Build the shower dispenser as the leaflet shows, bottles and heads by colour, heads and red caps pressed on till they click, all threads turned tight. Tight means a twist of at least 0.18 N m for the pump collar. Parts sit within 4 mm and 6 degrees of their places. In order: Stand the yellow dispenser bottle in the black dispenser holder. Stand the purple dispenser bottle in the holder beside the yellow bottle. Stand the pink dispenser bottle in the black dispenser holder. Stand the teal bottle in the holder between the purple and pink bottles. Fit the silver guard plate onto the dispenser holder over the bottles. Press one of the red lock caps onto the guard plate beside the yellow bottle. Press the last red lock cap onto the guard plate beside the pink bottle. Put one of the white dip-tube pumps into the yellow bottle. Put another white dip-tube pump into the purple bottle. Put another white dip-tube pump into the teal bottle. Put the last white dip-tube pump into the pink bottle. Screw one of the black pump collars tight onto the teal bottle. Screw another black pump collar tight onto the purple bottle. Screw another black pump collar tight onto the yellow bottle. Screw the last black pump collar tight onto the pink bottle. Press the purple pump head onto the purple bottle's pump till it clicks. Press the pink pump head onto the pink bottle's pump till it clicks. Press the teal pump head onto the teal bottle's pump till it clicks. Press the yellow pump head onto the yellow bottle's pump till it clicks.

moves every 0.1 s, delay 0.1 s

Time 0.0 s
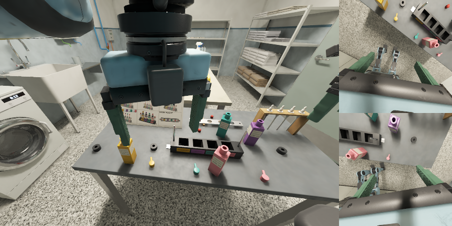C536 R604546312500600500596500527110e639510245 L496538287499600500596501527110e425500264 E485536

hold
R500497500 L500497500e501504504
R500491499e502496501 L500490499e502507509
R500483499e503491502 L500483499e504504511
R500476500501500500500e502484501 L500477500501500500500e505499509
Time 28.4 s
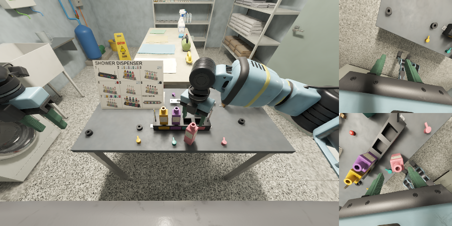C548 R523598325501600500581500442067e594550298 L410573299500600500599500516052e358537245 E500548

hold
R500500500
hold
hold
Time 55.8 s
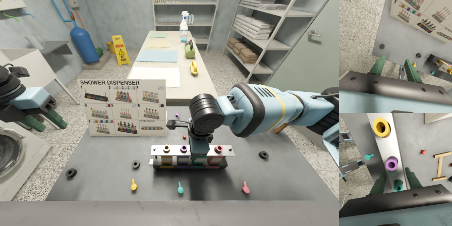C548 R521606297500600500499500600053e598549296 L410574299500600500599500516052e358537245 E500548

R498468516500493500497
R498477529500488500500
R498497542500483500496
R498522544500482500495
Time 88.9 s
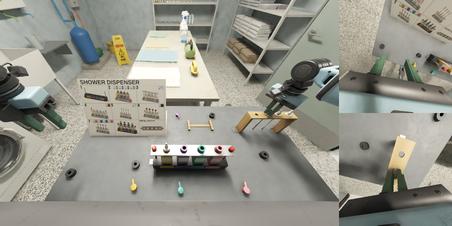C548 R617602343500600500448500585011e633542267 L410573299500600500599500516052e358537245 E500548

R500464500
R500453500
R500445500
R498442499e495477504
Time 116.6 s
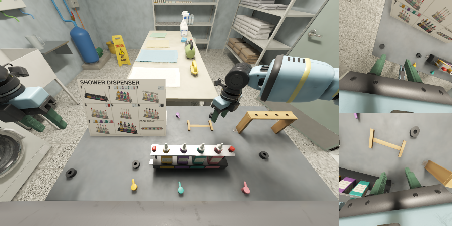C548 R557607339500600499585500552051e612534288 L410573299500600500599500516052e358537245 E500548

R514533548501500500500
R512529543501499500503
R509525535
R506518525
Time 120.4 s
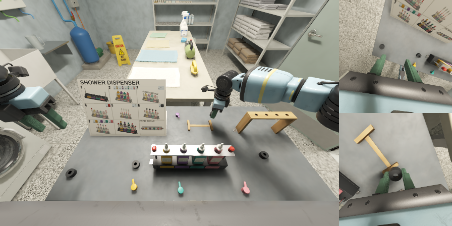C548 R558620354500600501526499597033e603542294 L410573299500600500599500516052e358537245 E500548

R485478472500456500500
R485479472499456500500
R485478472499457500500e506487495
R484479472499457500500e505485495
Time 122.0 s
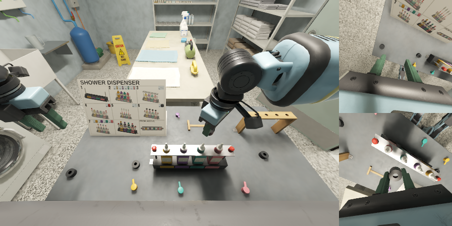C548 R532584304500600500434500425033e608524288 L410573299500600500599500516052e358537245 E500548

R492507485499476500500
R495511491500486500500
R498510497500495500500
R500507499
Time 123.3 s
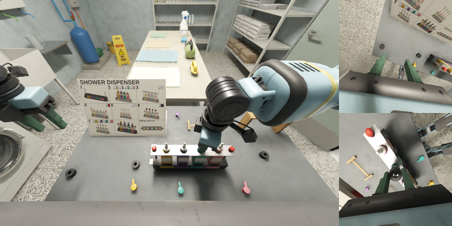C548 R529597296500600500466500406033e606531291 L410573299500600500599500516052e358537245 E500548

R500513500
R500507500
hold
hold
R501503499
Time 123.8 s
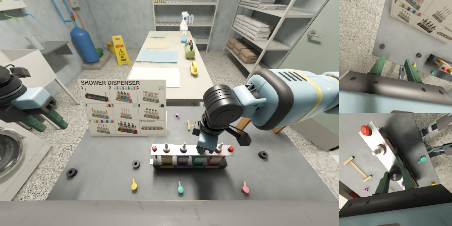C548 R528600297500600500466500406033e605534293 L410574300500600500599500516052e358537245 E500548

R501500499
R501502499
R500505500
R500505500
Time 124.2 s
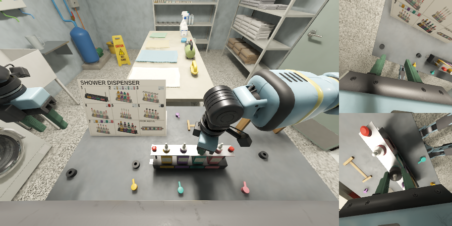C548 R529601297500600500466500406033e605534292 L410574299500600500599500516052e358537245 E500548

hold
hold
hold
R500503500500500500504
R500505500500502500500
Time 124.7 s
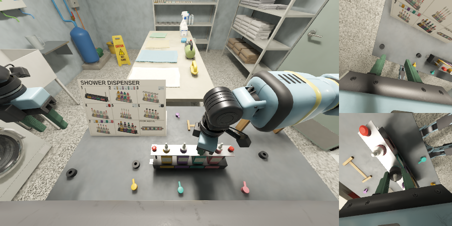C548 R529601297500600500466500406033e605534292 L410574300500600500599500516052e358537245 E500548

R500505500500514500500
R500504500500529500500
R500504500500543500500e499499501
R500504500500553500500e499497501
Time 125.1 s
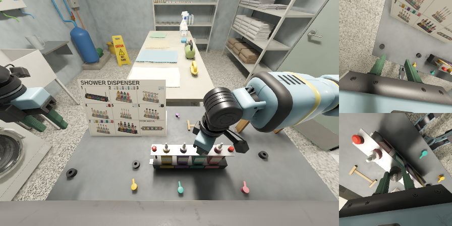C548 R529602297500600501440500420033e606535292 L410574299500600500599500516052e358537245 E500548

R500504499500557500500e499501501
R500504499500558501500e500502500
R500504500500558501500e501501500
R500504500499558501500e500501500
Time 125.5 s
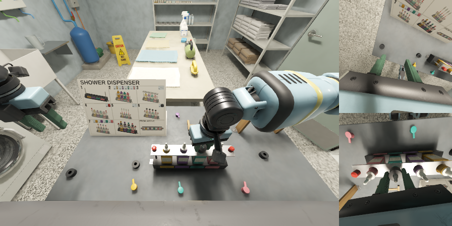C548 R529601297500600501400500493033e605533292 L410573299500600500599500516052e358537245 E500548

R499504500500558501500e498503501
R499504500500558501500e498503501
R499504500500558501500e501500500
R499504500501558501500
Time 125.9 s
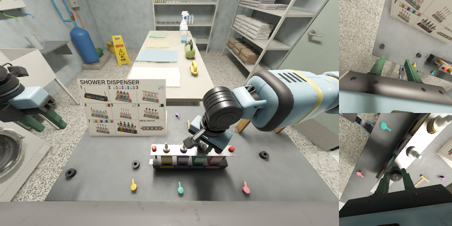C548 R529601296501600500430501572033e605533292 L410573299500600500599500516052e358537245 E500548

R499504500501558501500
R499504500501558502500e502502499
R499504500501558502500e502500499
R499504500501558501500e501500500
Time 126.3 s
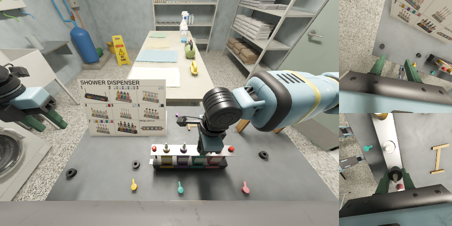C548 R529602297500600500509500600033e605533293 L410574299500600500599500516052e358537245 E500548

R499504500501558501500e501502500
R499504501501558501500e501501500
R500504501501558501500e500502500
R500504500501558500500e499503501
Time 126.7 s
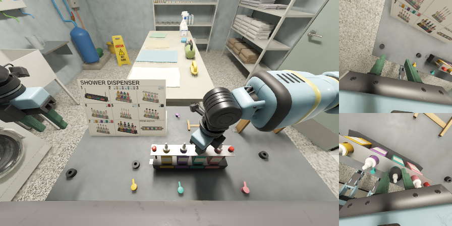C548 R529602297500600500582500557033e605532292 L410574299500600500599500516052e358537245 E500548

R500504500501558500500e498502501
R500504500501558500500e498500501
R500504500501558500500e500499500
R500504500501556500500e501500500
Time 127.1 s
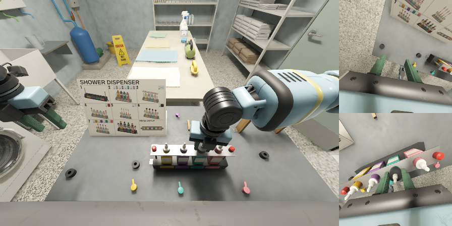C548 R529601296500600500597500474033e605532292 L410573299500600500599500516052e358537245 E500548

R500504501501548500500e499501501
R500504500501537500510e499502501
R500504500501521500509
R500503501500508500500
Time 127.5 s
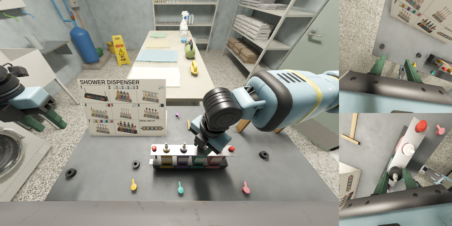C548 R529602296500600500562500421043e605532292 L410573299500600500599500516052e358537245 E500548

hold
R500499500500497500500
R500499500500485500500
R500500500500471500500
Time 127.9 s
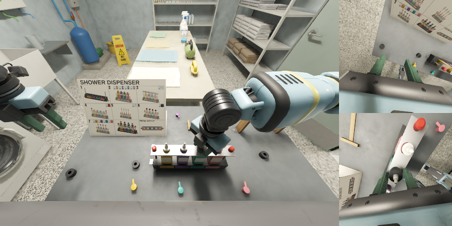C548 R529603296501600500563500422042e605532292 L410573299500600500599500516052e358537245 E500548

R500500500500456500500e499501500
R500500500500447500500
R500500500499443500500e499500500
R500501500499442499500
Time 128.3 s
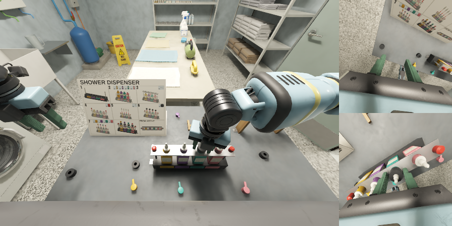C548 R529603296500600500598500480042e605533292 L410573299500600500599500516052e358537245 E500548

R500500500500442499500e500498500
R500500500500442500500
R500500500499442500500
R500501500499442499500e499501501
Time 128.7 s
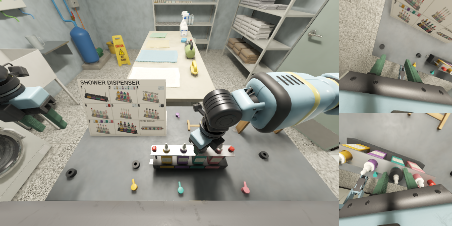C548 R529603297500600500577500563042e605533292 L410573299500600500599500516052e358537245 E500548

R500500500500442499500
R500500500500441500500
R500500500499441500500e499500500
R500500500499442499500
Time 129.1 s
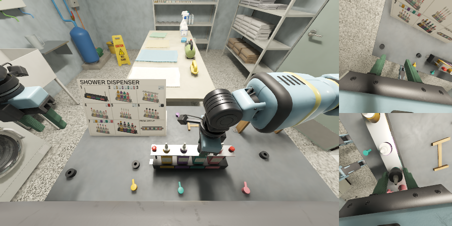C548 R529603296500600500499500600042e605534292 L410573299500600500599500516052e359537245 E500548

R500500500500442499500
R500500500500442500500e501498499
R500500500500442500500
R500500500500444500500
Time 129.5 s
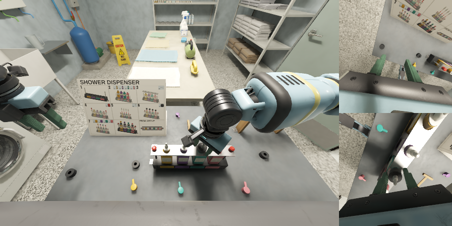C548 R529603296500600500422500563042e605534292 L410573299500600500599500516052e358537245 E500548

R500501500499451499500
R500500500500462499494
R500500500500479500500e499499500
R500500500500494500494
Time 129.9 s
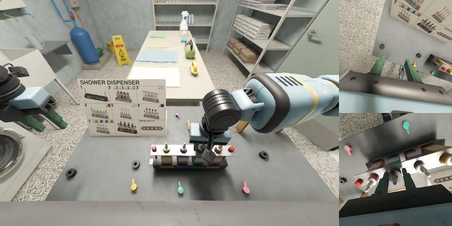C548 R529603296500600500400500503036e605535292 L410573299500600500599500516052e358537245 E500548

hold
R500500500500503500500
R500500500500515500494
R500500500500529501500
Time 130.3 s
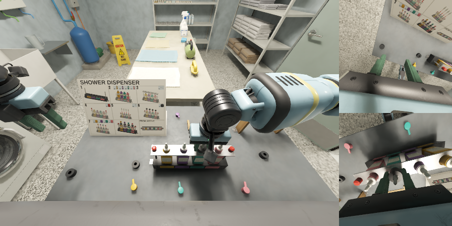C548 R529603296500600500400500505033e605534292 L410573299500600500599500516052e358537245 E500548

R500500500500543501500e501498499
R500500500500553500500
R499500500501557500500
R499500500501558501500e500499500
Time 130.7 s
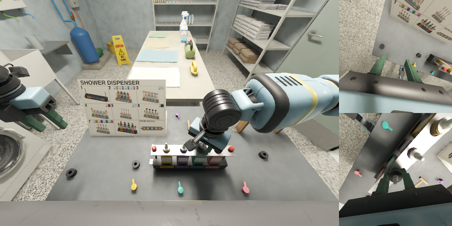C548 R529603297500600500426500568033e605534292 L410574299500600500599500516052e358537245 E500548

R499500500500559501500
R499500500500559501500
R499500500501558501500e499499500
R500500500501558501500
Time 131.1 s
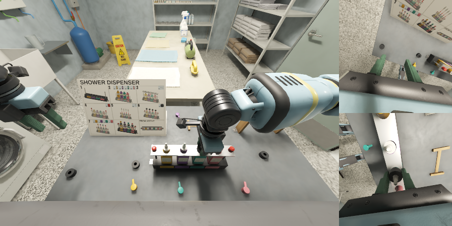C548 R529603296500600500506500600033e605534292 L410573299500600500599500516052e358537245 E500548

R500500500501558501500e501498499
R500500500501558501500
R499500500501558501500
R500500501501559501500e499499500
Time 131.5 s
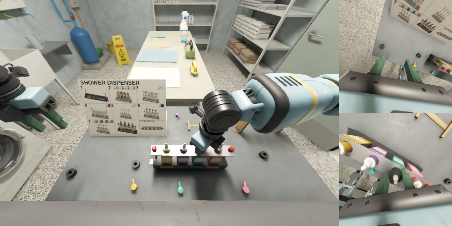C548 R529603296500600500581500559033e605534292 L410574299500600500599500516052e358537245 E500548

R500500501501559501500
R500500500501558500500e500498500
R500500500501558500500
R500500500501557500500e500497500
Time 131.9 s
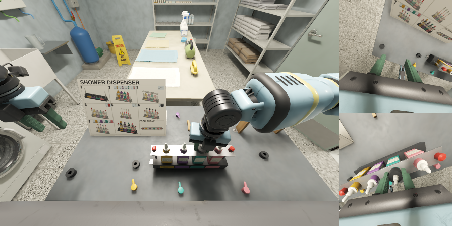C548 R529603296500600500597500475033e605534292 L410573299500600500599500516052e358537245 E500548

R500500500501548500500
R500500500501537500500
R500500500500521500500
R500500500500507500500
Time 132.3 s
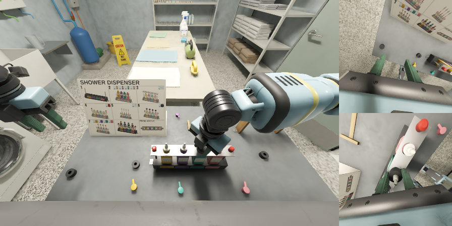C548 R529603296500600500562500421033e605533292 L410573299500600500599500516052e358537245 E500548

hold
hold
R500500500500500500510
R500500500500500500508
hold
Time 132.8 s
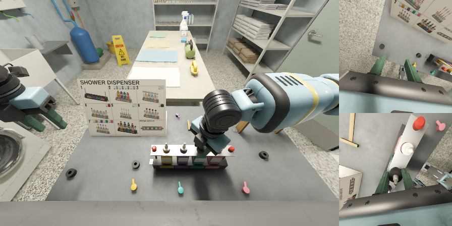C548 R529603296500600500559500420036e605534292 L410573299500600500599500516052e358537245 E500548

hold
R500500500500492500500
R500500500500478500500
R500500500500463499500e498499501
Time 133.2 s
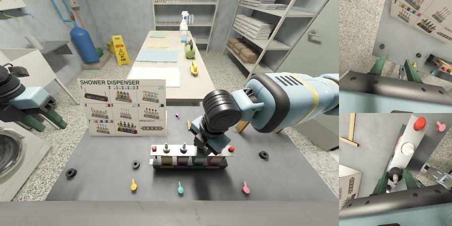C548 R529603296500600500563500423041e605534292 L410573299500600500599500516052e358537245 E500548

R500500500500451499500
R500500500500444500500e501499499
R500500500499442500500
R500500500499442499500
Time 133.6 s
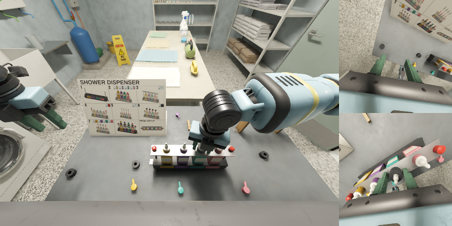C548 R529603296500600500598500481041e605534292 L410573299500600500599500516052e358537245 E500548

R500501500499442499500e499500501
R500500501500442500500
R500500500500442500500
R500499500500441500500e498499500
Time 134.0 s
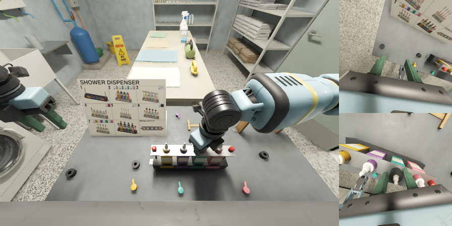C548 R529603296500600500577500563041e605534292 L410573299500600500599500516052e359537245 E500548

R500500500499441499500
R500500500499442499500
R500500500500442500500e501499499
R500500500500442500500
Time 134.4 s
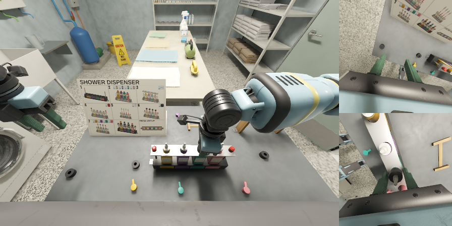C548 R529603296500600500499500600041e605534292 L410573299500600500599500516052e358537245 E500548

R500500500500442499500
R500501500499442499500e498500501
R500500500499442500500
R500500500500447500500
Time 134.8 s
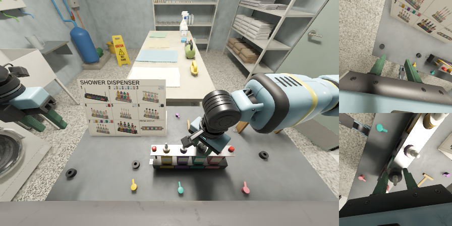C548 R529603296500600500422500563041e605534292 L410573299500600500599500516052e358537245 E500548

R500500500500456500500e500499500
R500500500500471500494
R500500500500487500500
R500500500500497500494
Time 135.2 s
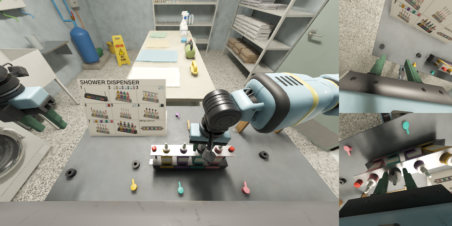C548 R529603296500600500400500503035e605534292 L410573299500600500599500516052e358537245 E500548

hold
hold
hold
R500500500500508500494
R500500500500522500500
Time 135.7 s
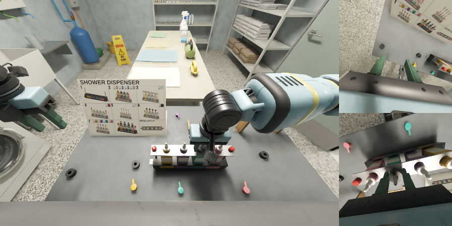C548 R529603296500600500400500500034e605534292 L410573299500600500599500516052e358537245 E500548

R500500500500537500500
R500500500500549500500e499498500
R500500500501556500500
R500500500501558500500
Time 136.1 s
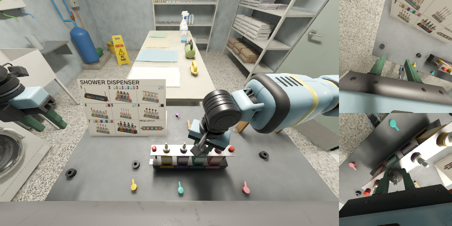C548 R529603296500600500413500550033e605534292 L410573299500600500599500516052e358537245 E500548

R500500500500558501500e499500500
R500500500500558501500
R500500500501559500500
R499500500501559500500e498498501
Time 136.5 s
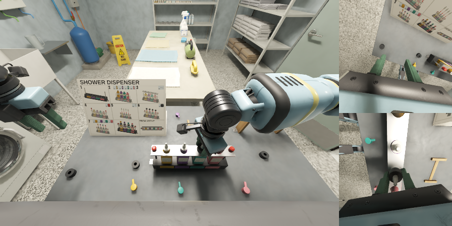C548 R529603296500600500483500599033e605534292 L410573299500600500599500516052e358537245 E500548

R499500500500558501500
R500500500501558501500e501497499
R500500500501558501500
R499500500501558501500
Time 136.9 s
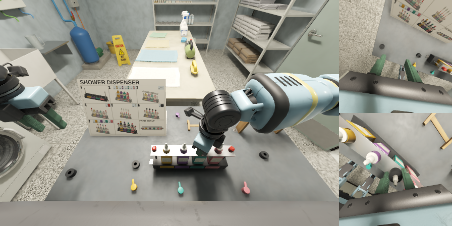C548 R529604296500600500566500575033e605534292 L410573299500600500599500516052e358537245 E500548

R499500500500559501500e500500500
R500500500501559501500
R500500500501558501500
R499500500501558501500e500499500
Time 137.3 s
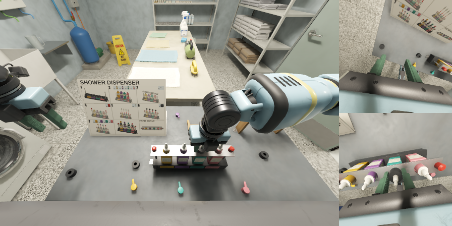C548 R529604296500600500600500496033e605534292 L410573299500600500599500516052e358537245 E500548

R499500500501553501500
R499500500500544500500
R499500500500531501500
R500499501500515500500
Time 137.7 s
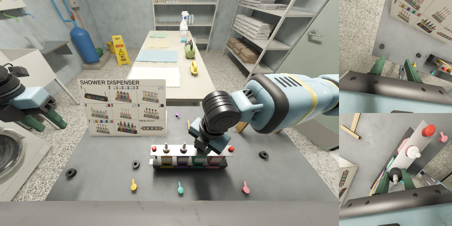C548 R529604296500600500570500428034e605534293 L410573299500600500599500516052e358537245 E500548

R500499501500505500500
hold
hold
R500500500500512500500e499496500
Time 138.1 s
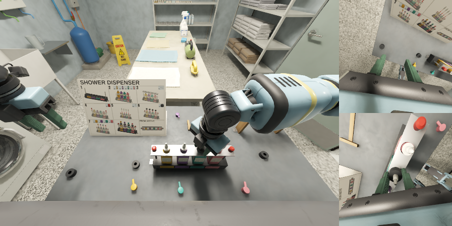C548 R529604296500600500560500420033e605534293 L410573299500600500599500516052e358537245 E500548

R500500500500521500500
R500499501501515500500
R501500501501506500500
hold
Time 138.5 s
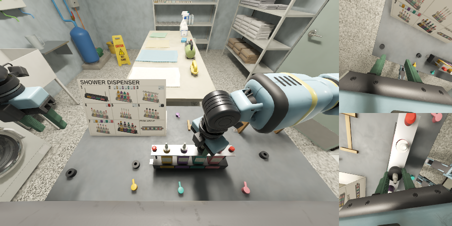C548 R529604296500600500545500411033e605533293 L410573299500600500599500516052e359537245 E500548

R501500501500502500500
hold
R501500501500501500510
R501500501500501500509
hold
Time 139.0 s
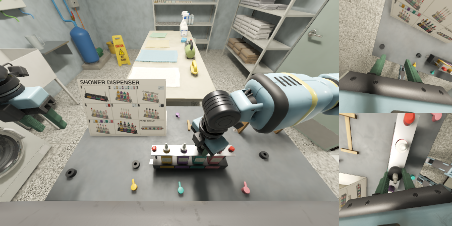C548 R529604296500600500544500410034e605533293 L410573299500600500599500516052e359537245 E500548

hold
R500498499 L499502499
R500490499 L497509497
R501479500 L494518495500500500503
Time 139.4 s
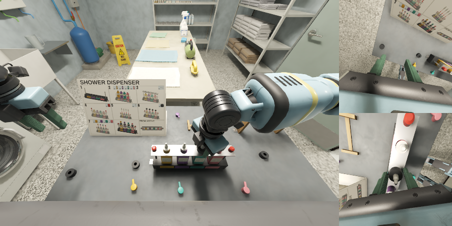C548 R529603296500600500543500410042e605533292 L410574299500600500599500516052e358537245 E500548

R504465500 L490530492500499500500
R510457500 L487540489
R529465501 L485546486500499500500
R548477503e541494466 L484550485500499500500
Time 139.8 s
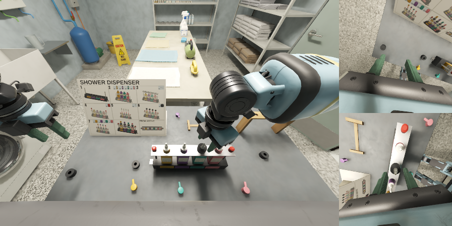C548 R531589297500600500543500410042e608527289 L406586296500600500599500517055e356541238 E500548

R557485503e546499458 L484552485501499500500
R559488503 L483551485501499500504
R559489503 L484548486500499500500
R558489504 L486543488500499500500
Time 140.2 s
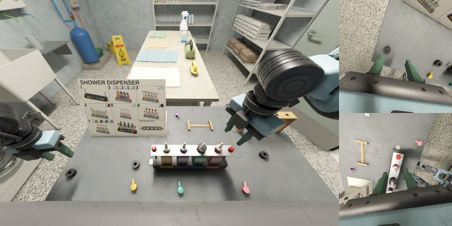C548 R554581298500600500543500410042e627527272 L398609289500600500598500518059e354545226 E500548

R556490504 L488535490500499500500
R551491504 L490527492
R542493503 L494519495
R533494502499500500500 L496512497
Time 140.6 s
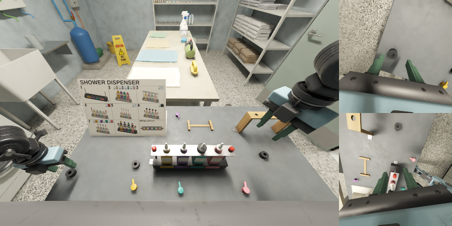C548 R578577300500600500543501410042e639532253 L393625284500600500598500520059e354546222 E500548

R522496502 L498505499
R514498501
R506499501
hold
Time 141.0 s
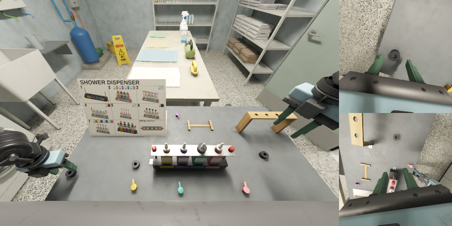C548 R589575301499600500543500410042e642535247 L392628283500600500598500520059e354546222 E500548

R500500500
hold
hold
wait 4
L500508500500500500496
